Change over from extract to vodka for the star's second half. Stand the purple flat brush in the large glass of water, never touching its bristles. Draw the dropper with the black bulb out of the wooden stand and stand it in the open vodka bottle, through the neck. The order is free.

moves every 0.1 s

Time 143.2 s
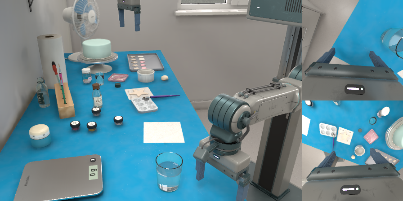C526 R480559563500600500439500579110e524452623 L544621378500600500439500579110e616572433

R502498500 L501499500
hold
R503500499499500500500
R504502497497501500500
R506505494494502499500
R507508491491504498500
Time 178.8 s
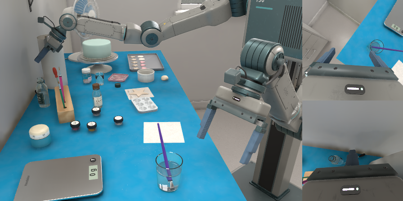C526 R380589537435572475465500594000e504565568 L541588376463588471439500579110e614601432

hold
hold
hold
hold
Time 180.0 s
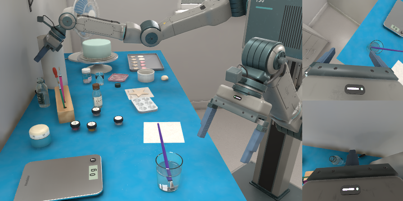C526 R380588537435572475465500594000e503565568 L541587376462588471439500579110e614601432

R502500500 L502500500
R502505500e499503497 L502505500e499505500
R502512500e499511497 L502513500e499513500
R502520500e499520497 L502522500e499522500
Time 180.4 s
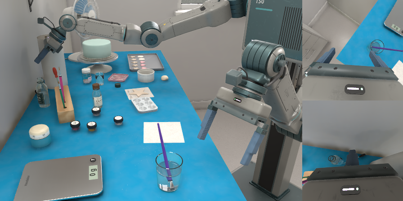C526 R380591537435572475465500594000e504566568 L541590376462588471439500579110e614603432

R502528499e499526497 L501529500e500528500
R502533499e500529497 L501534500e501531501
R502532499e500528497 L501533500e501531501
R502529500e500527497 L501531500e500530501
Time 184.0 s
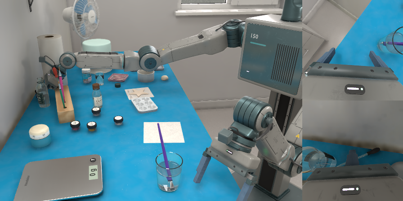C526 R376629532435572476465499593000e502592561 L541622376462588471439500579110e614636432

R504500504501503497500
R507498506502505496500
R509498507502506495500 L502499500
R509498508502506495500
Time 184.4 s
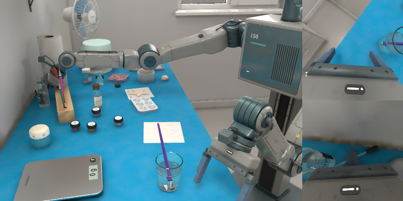C526 R377630533437575480469499595000e501590560 L541622376462588471439500579110e614636432

R508498508501506495500
R509498508501506495500
R508498508501506495500
R508498508502505495500
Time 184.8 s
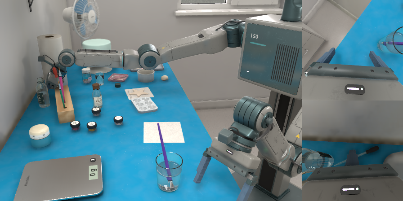C526 R378630536440578484474500597000e501590560 L541622376462588471439500579110e614636432

R508498508502505495500
R509498508501506495500
R509498507501506495500
R509498508501506496500
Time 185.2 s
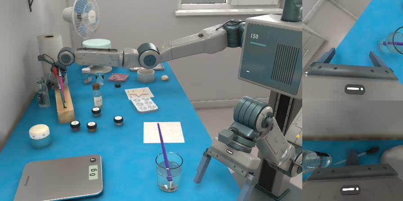C526 R380630538444582489481500598000e501588560 L541622376462588471439500579110e614636432

R509498508501505496500
R509498508501505497500
R508498508501505496500
R508499507500506496500
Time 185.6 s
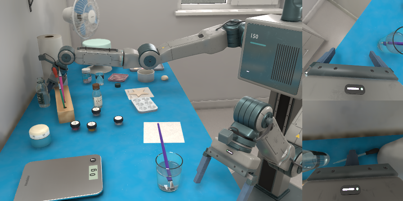C526 R382630541447584493486499599000e501589560 L541622376462588471439500579110e614636432

R508498507500506496500
R509498507500506497500
R508498508501505497500
R508499508501505497500
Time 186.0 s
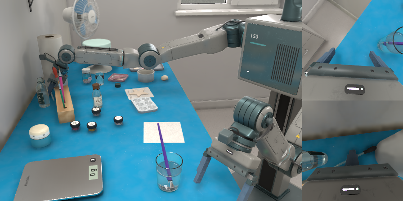C526 R384630543450586497492499600000e501589561 L541622376462588471439500579110e614636432

R508498508500505496500
R508498507500506496500
R508498508500506496500
R508498508500506497500
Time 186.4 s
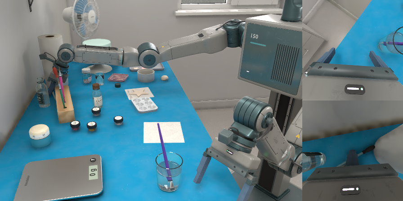C526 R385630545453588499498500600000e501588561 L541623376462588471439500579110e614636432

R508498508500505497500
hold
hold
hold
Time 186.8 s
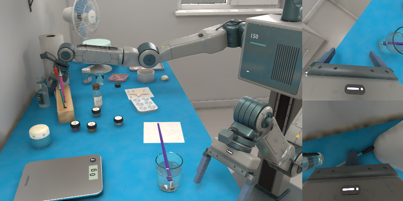C526 R386630546455589501502500600000e501588561 L541622376462588471439500579110e614636432

hold
hold
R503498501500501500500
R502497501500502501500
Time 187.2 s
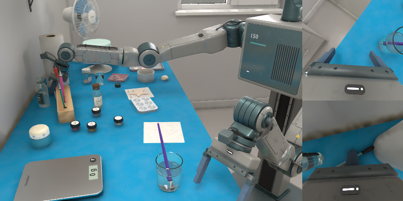C526 R387630546455589501502500600000e501588561 L541622376462588471439500579110e614636432

R500497503500504502500
R499497505500506503500
R498497507501507503500
R499497508501507503500
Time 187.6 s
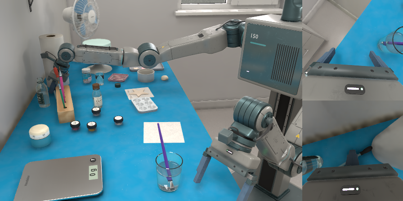C526 R386630548453588503507500600000e501589561 L541622376462588471439500579110e614636432

R500497507501506502500
R502497505500504501500
R504498503
R506498499499500498500
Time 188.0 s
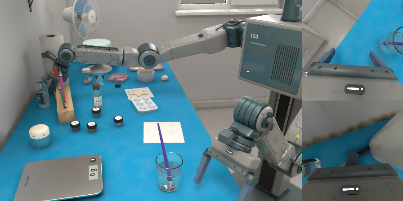C526 R385630549452588506512500599000e501589561 L541622376462588471439500579110e614636432

R507498497500498497500
R508498495500497497500
R509498494500496497500
R509498494500497497500
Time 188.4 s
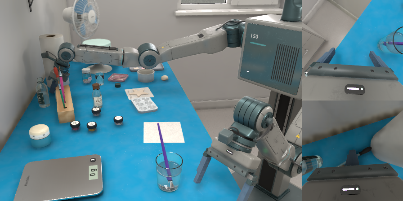C526 R387630548455589505509499600000e501589561 L541622376462588471439500579110e614636432

R508498495500497497500
R508498496499497497500
R508498497499497497500
R508498499499498496500
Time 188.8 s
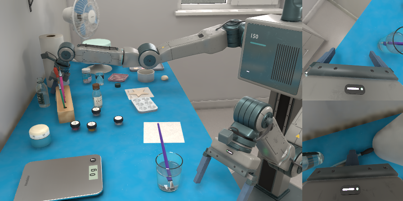C526 R388630547458591503507500600000e501589561 L541622376462588471439500579110e614636432

R508498500500499496500
R509498501500500496500
R509498501500500497500
R509498501500500497500
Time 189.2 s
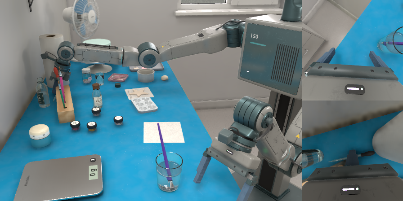C526 R390630547462592502506500600000e501588561 L541622376462588471439500579110e614636432

R508498502500500497500
hold
hold
hold
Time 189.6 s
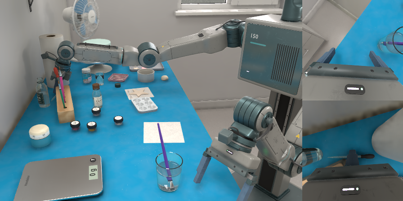C526 R392630547464593502506500600000e501588561 L541622376462588471439500579110e614636432

R503498500
hold
hold
hold
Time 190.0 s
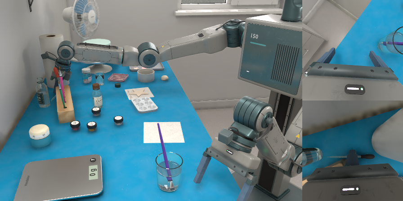C526 R392630547464593502506500600000e501588561 L541622376462588471439500579110e614636432

R504498501500499499500
R505498502500497498500
R506498503500495498500
R506498503500494499500
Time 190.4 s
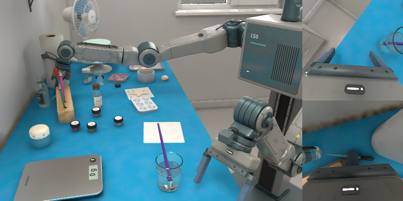C526 R392630547466594501503500600000e501587562 L541622376462588471439500579110e614636432

R507498503500493499500
R508498503500492500500
R508498502500491500500
R508498502500490500500
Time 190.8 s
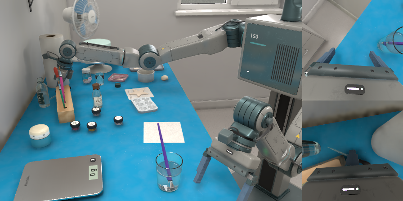C526 R394630548466594498494500600000e501592564 L541622376462588471439500579110e614636432

R509498501500490500500
R509498501500490500500
R509498500500490500500
R509498499500490500500
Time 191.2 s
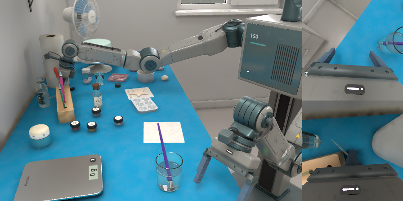C526 R396630548466594495483500599000e502596567 L541622376462588471439500579110e614636432

R508498499500490500500
R507498498500491500500
R506498499500493500500
R505498499
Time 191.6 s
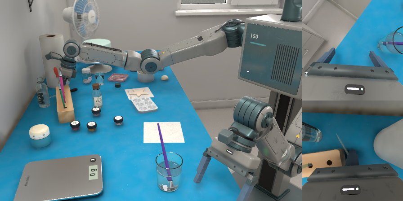C526 R398630548467594492475500597000e503598569 L541622376462588471439500579110e614636432

hold
hold
hold
hold
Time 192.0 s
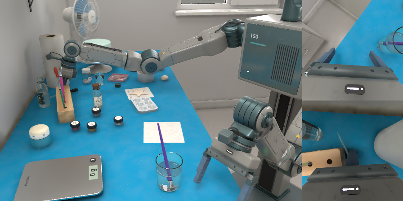C526 R398630548467594491473500596000e503599569 L541622376462588471439500579110e614636432

hold
R502494500e499493498 L501495500e499495500
R502487500e499487498 L501489500e499489500
R502478500e499478498 L501480500e499480500
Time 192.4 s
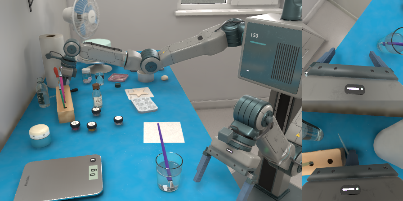C526 R398629548467594491473500596000e503598569 L541621376462588471439500579110e614635432

R502470500e499471498 L502471500e498473499
R502463500e498466498 L502464500e497467498
R502462500e498465498 L502462500e497466498
R502464500e499465498 L501465500e498467499
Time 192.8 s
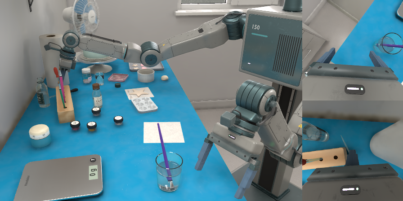C526 R398620548467594491473500596000e503589569 L541612376462588471439500579110e614627432

R502466500e499466498 L501467500e498468499
R502468500e499467498 L501469500e499469500
R502468500e499467498 L501469500e499469500
R502469500e499467498 L502469500e499469500
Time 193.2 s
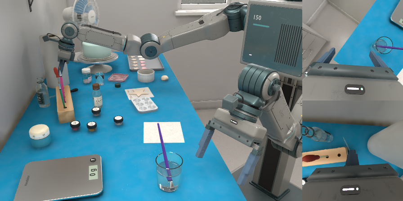C526 R398610548467594491473500596000e503580569 L541602376462588471439500579110e614617432

R502469500e499467498 L502469500e499469500
R502469500e499467498 L502469500e499469500
R502471500e500468498 L501472500e500471501
R502477500e500472498 L501478500e502475502
